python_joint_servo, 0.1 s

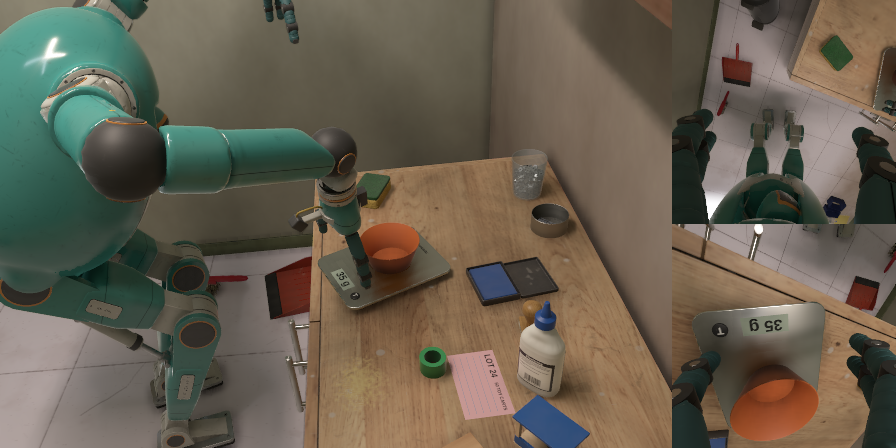R joints -45 105 58 113 -72 58 104, 405 -401 67, 7 24 -97, -12 97 23, 122, tips 0 -70 145, 12 69 147, -12 69 146. L joints 152 44 -80 91 -58 97 -8, 439 -22 343, 0 0 -100, 0 -100 0, 126, tips 0 75 145, 12 -74 147, -12 -74 147. Torso joints 302. Camera 199 -1211 738, 19 78 -59, 94 -31 -11
right.servo_j([-0.783, 1.830, 1.020, 1.967, -1.249, 1.008, 1.813])
right.gripper.move(0.122)
right.move_thumb(0.000, -0.070, 0.145)
right.move_index(0.012, 0.069, 0.147)
right.move_middle(-0.012, 0.069, 0.146)
left.servo_j([2.655, 0.764, -1.400, 1.582, -1.017, 1.693, -0.141])
left.gripper.move(0.126)
left.move_thumb(0.000, 0.075, 0.145)
left.move_index(0.012, -0.074, 0.147)
left.move_middle(-0.012, -0.074, 0.147)
torso.move(0.302)

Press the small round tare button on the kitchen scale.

right.servo_j([-0.780, 1.845, 1.014, 1.938, -1.171, 1.082, 1.784])
right.move_index(0.012, 0.068, 0.147)
